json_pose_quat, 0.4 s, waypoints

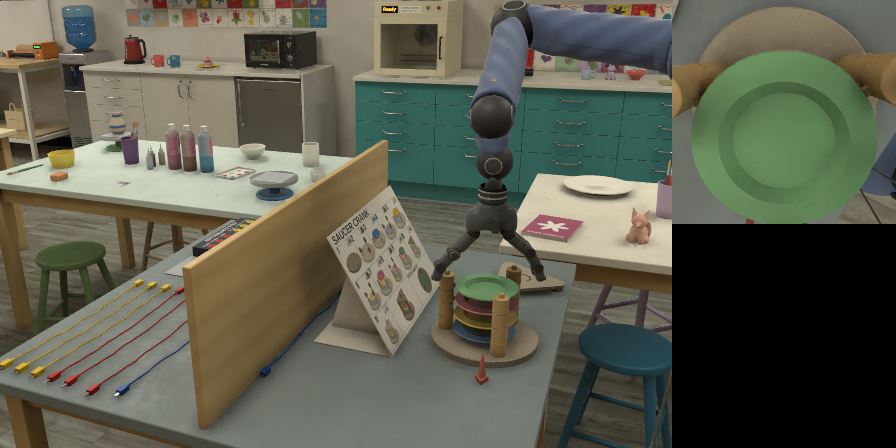R 554 -63 160, 0 0 -100, -92 -39 0, 152, tips 0 -112 163, 15 112 163, -15 113 163. Base. Camera 311 1338 786, 37 -86 -34, -92 -39 -2
{"arm": {"position": [0.554, -0.063, 0.160], "rotation": [0.000, 0.834, -0.552, 0.001], "gripper": 0.152, "thumb": [0.000, -0.112, 0.163], "index": [0.015, 0.112, 0.163], "middle": [-0.015, 0.113, 0.163]}, "base": [0.000, 0.000, 0.000]}

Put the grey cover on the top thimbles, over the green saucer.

{"arm": {"position": [0.548, -0.104, 0.192], "rotation": [-0.001, 0.818, -0.575, 0.001], "thumb": [0.000, -0.110, 0.164], "index": [0.015, 0.108, 0.166], "middle": [-0.015, 0.109, 0.166]}}
